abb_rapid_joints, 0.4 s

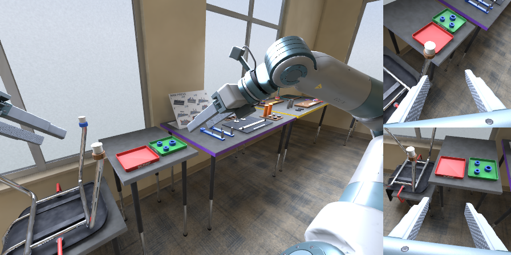R joints 40 107 9 138 -77 75 54, 415 -407 315, 76 5 -65, -2 -99 -10, 70. L joints 88 11 -40 87 -97 94 25, 655 -77 306, 23 -67 -70, -78 -56 29, 70. Torso joints 453. Base. Camera 119 -68 478, 66 -66 -35, -71 -71 0
T_ROB_R: MoveAbsJ [40.5,107.1,8.9,137.9,-76.8,75.2,54.2], vmax, fine, tool0;
T_ROB_R: g_MoveTo 69.9;
T_ROB_L: MoveAbsJ [87.7,10.8,-39.5,87.3,-97.4,94.3,24.5], vmax, fine, tool0;
T_ROB_L: g_MoveTo 70.1;
Set_torso [452.6];
Set_base [0.0,0.0,0.0];

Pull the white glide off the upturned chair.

T_ROB_R: MoveAbsJ [13.4,116.0,18.9,134.5,-84.1,56.2,54.2], vmax, fine, tool0;
T_ROB_L: MoveAbsJ [85.8,9.0,-42.9,85.6,-104.0,88.5,18.1], vmax, fine, tool0;
Set_base [-0.1,-0.2,0.0];
